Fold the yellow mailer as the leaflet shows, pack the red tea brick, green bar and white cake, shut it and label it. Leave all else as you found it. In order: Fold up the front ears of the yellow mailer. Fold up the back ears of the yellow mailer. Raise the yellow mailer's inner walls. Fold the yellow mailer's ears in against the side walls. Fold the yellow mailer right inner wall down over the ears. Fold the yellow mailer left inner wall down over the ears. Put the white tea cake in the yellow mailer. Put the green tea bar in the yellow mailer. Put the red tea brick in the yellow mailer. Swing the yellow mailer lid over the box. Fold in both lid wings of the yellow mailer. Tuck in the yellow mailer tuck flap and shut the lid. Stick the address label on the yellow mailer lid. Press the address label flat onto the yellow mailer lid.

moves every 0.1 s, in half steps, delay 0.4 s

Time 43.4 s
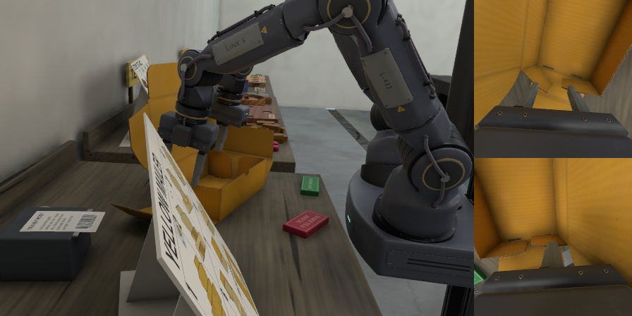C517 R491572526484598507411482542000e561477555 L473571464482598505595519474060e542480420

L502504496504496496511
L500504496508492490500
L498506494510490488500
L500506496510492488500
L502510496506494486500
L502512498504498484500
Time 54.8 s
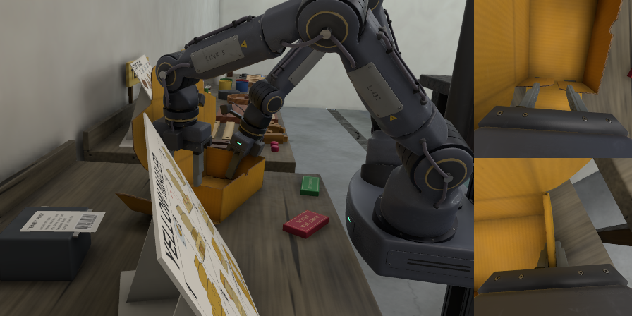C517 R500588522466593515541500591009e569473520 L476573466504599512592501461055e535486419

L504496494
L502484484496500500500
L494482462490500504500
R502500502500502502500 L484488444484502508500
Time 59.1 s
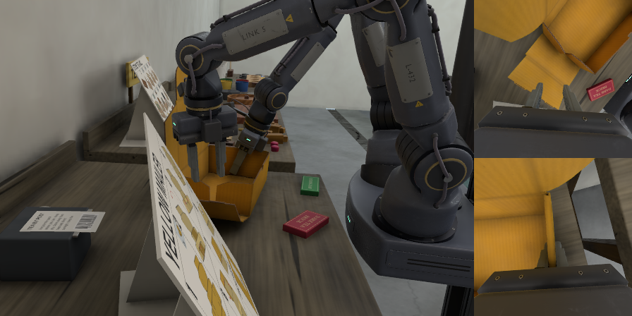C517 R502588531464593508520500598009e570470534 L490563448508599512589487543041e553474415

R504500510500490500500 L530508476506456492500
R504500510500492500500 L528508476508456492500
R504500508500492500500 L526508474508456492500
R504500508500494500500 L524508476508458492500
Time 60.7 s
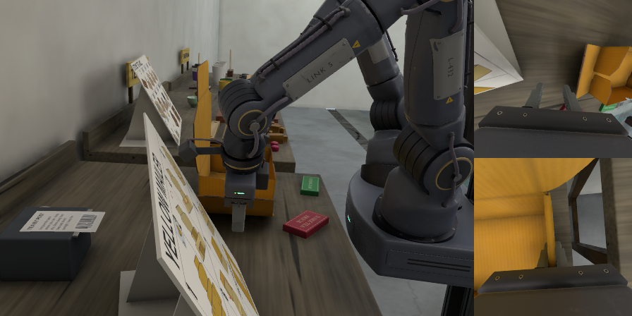C517 R503588536463593502503500600009e571470545 L505577431501593538504462593041e564472408

hold
hold
hold
hold
R502502502
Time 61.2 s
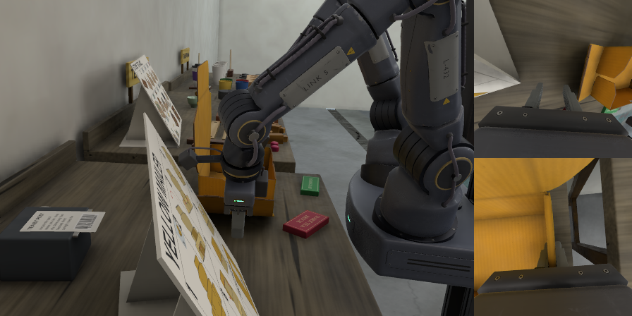C517 R503588536463593501503500600009e571470545 L505580432501593537504463593041e562473408

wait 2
L504482534506498500520
L506466566510498498534
L508464572512500498500
L506474560512500498540
L504484548514500500540
L504494544516500500536
L504500536516498500500
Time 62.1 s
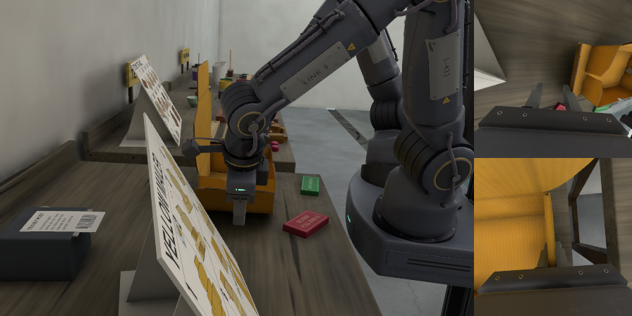C517 R503588536463593501503500600009e570470545 L505576441501591542503458591041e564472409

L504504538516500500510
L502508542516500500500
L502510542516500500497
L504510542514500500500e476514488
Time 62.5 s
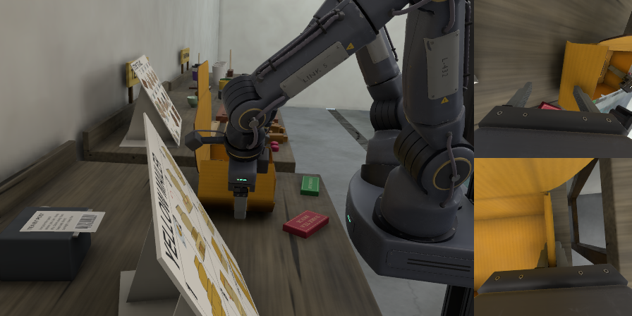C517 R503588536463593501503500600009e570470545 L506573450501586551502449586091e564471410

L504510538510500500483
L502508534
L502504528502502500484
L502496524
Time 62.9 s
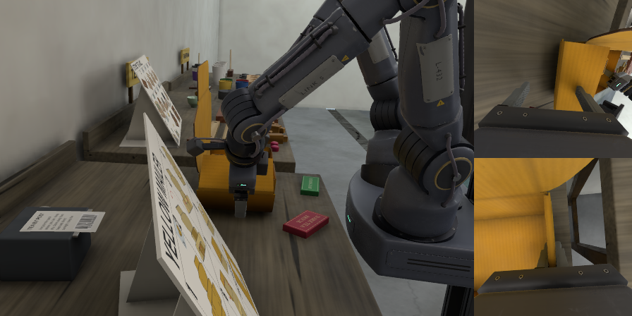C517 R503588536463593501503500600009e571470545 L506574459501579561502439579095e561473408

L502492518498500500492
L502488518494500500500
L502488518494500500496
L502488522494500500500
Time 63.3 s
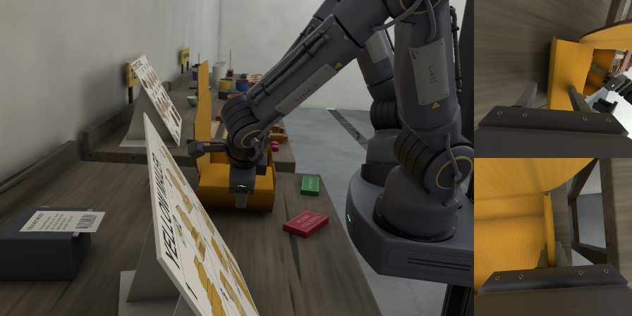C517 R503588536463593501503500600009e570470545 L506575465502576565502435576062e557475407

L502490524492500502496
L502492528488500502500
L502494528486500500500
L502498526486500500500
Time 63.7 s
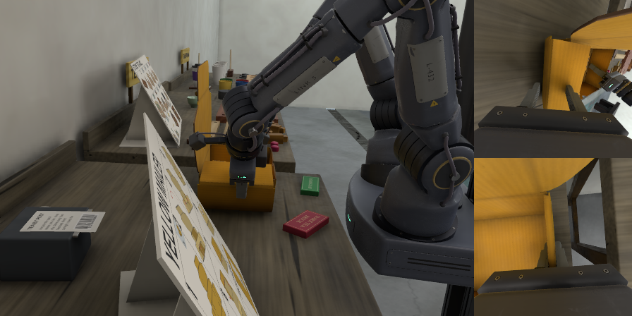C517 R503588536463593501503500600009e570470545 L506573469502578562502438578052e558474409

L502500524486500500500
L502500518490500500500
L502498510
L502500502498500500500
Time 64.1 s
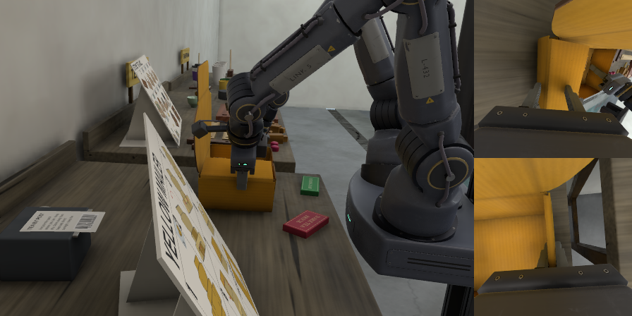C517 R503588536463593502503500600009e570470545 L507571475501583555502445583048e558472413

hold
hold
L502504502486500500500
L502508504470500502493
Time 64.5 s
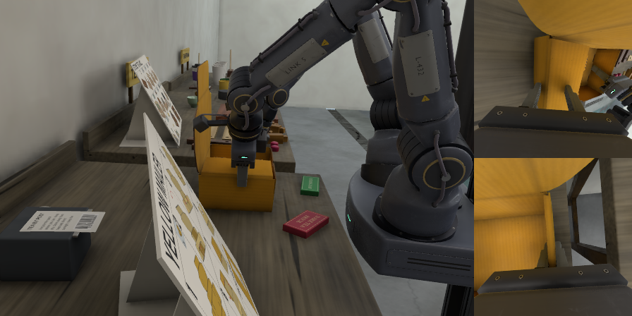C517 R503588536463593502503500600009e570470545 L507571478501586551502449586048e558471416

L502508506464500504500
L502510502466498506500
L500514500468498510500
L496520500470498514495
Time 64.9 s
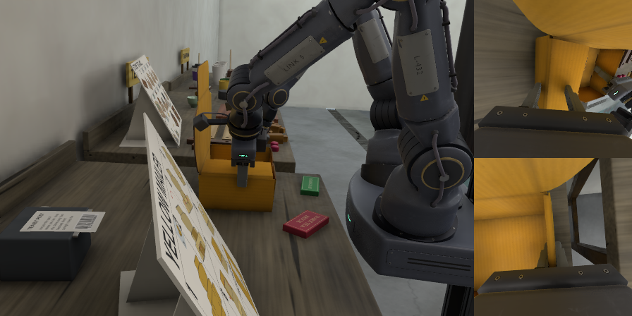C517 R503588536463593502503500600009e570470545 L507572478501590544502456590048e557471417

L494522498474498518500
L492526500476498522500
L490528498480498524500
L488530498486498524496
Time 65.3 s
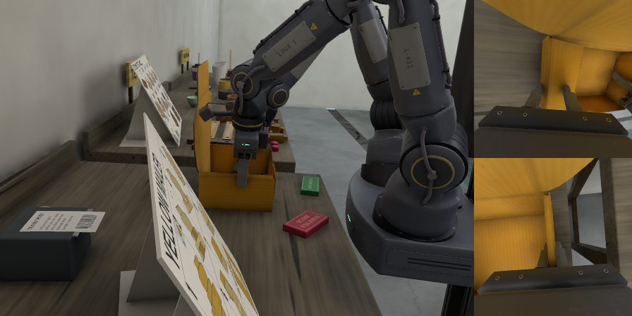C517 R503588536463593502503500600009e570470544 L506574478495598521503479598038e557469426

L486530496490498522500
L486530498494498520500
L488532498496498520500
L490530494498498518488
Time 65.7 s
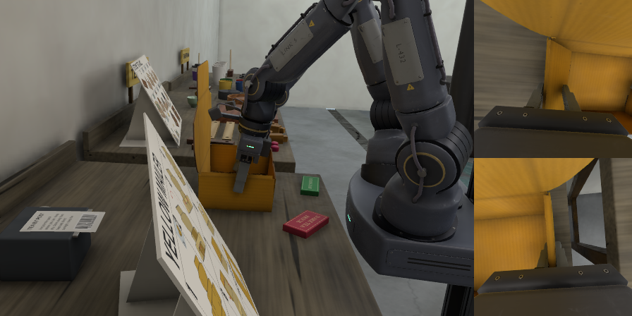C517 R503588536463593502503500600009e570470545 L504579478479598505503495600035e557467436

L494518490500500510500
L498508490502500504490
L498504486500500500490
L500502484500500500491
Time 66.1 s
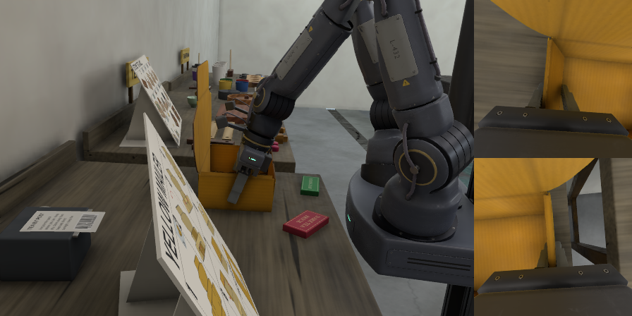C517 R503588536463593502503500600009e570470544 L501586477465594501502500600029e557467447

L500502486500498500492
L500500490498498500493
L500500494498500502494
L500500496500500502495
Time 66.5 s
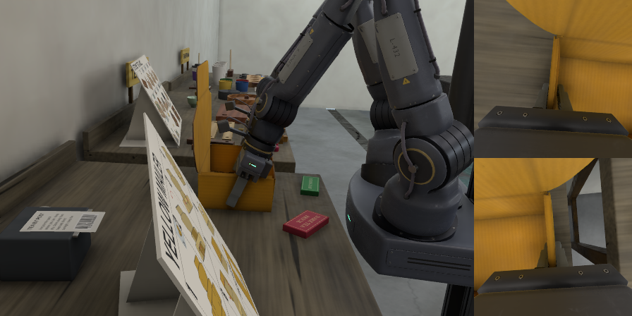C517 R503588536463593502504500600009e570470544 L501587476463593502503499600015e558467450

L500500496500498500495
hold
hold
hold
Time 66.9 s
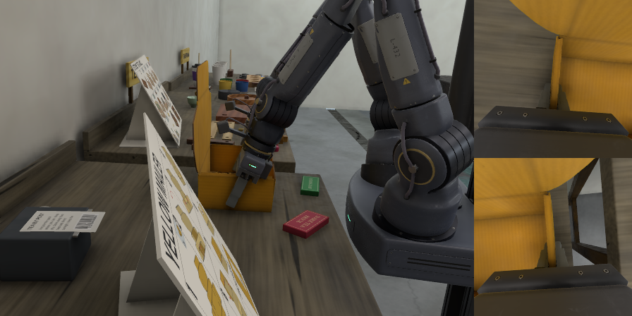C517 R503588536463593502503500600009e570470544 L501588475463593501503500600010e558467450

hold
hold
R502502502500500502504 L500500496500498502504
R498506502500500508500 L496504496500498508500
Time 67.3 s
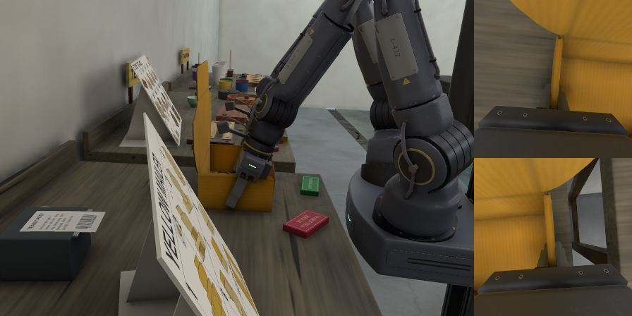C517 R503588536463593502503500600009e570470544 L501588475463593501503500600009e558467450

R496510502500500512500 L492510498500500512500
R492516502500500516500 L490514498502500516500
R492518502500498518500 L488516498502498518500
R492520502500498516500
